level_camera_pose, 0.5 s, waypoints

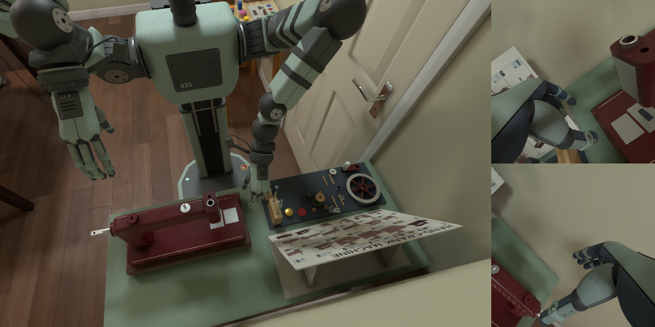R -248 371 262, 0 100 0, 24 0 -97, 81, tips 13 -10 103, 18 89 104, 3 90 105, -11 90 102. L 5 661 304, -32 94 -9, -24 1 97, 31, tips 13 -9 105, 13 -70 105, 5 -36 62, -8 -34 56. Base. Camera 849, 0 85 53, 100 0 0
R438593315500600500524500403081t500500500i500500500m500500500r500500500 L501665326468594491476501597031t500500500i500500500m500500500r500500500 B500500500

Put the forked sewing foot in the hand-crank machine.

L525648330476597496497504600012t500488500i500514500r500500499
